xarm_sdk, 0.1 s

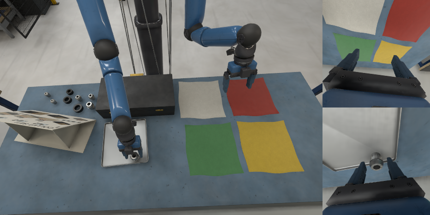R 670 -123 49, 35 0 -94, 0 100 0, 61. L 446 382 228, 32 11 -94, -2 99 11, 94. Base. Camera 806 29 788, -46 0 -89, 8 100 -4
right.set_servo_cartesian([669.9, -123.2, 49.2, 179.9, 20.2, 179.9])
right.set_gripper_position(551)
left.set_servo_cartesian([445.6, 382.4, 227.6, 173.0, 18.9, 178.9])
left.set_gripper_position(850)
base.move(0.0, 0.0, 0.0)

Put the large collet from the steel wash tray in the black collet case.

right.set_servo_cartesian([669.1, -123.8, 48.8, 179.9, 20.1, 179.9])
right.set_gripper_position(190)
left.set_servo_cartesian([445.4, 382.3, 227.8, 173.0, 18.9, 178.8])
base.move(0.1, 0.0, 0.0)
